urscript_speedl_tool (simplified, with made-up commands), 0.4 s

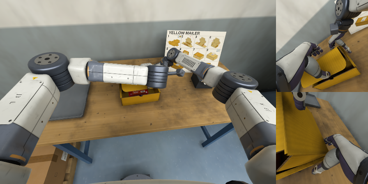R 86 517 560, -12 97 -20, -86 0 52, 96, tips 15 -12 123, 21 104 125, 4 106 126, -13 107 121, -28 104 102. L 48 396 440, -6 95 30, 18 30 -94, 76, tips 15 -1 124, 21 -92 125, 4 -93 125, -12 -93 122, -28 -94 107. Base. Head -2 49. Camera 580, 0 75 66, 100 0 0

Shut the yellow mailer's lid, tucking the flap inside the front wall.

right: speedl(in_tool([0.000, 0.000, 0.000, 0.00, 0.00, 0.00]), a=5)
right: rq_move(0)
right: set_thumb([0.000, 0.000, 0.000])
right: set_index([0.000, 0.000, 0.000])
right: set_middle([0.000, 0.000, 0.000])
right: set_ring([0.000, 0.000, 0.000])
right: set_little([0.000, 0.000, 0.000])
left: speedl(in_tool([0.000, 0.005, 0.034, -0.26, 0.01, 0.00]), a=5)
left: rq_move(172)
left: set_thumb([0.005, -0.099, -0.012])
left: set_index([-0.002, 0.053, -0.002])
left: set_middle([0.000, 0.030, -0.002])
left: set_ring([0.000, 0.013, 0.000])
left: set_little([0.000, 0.011, 0.004])
set_base([0.000, 0.000, 0.000])
set_head([0.00, 0.00])
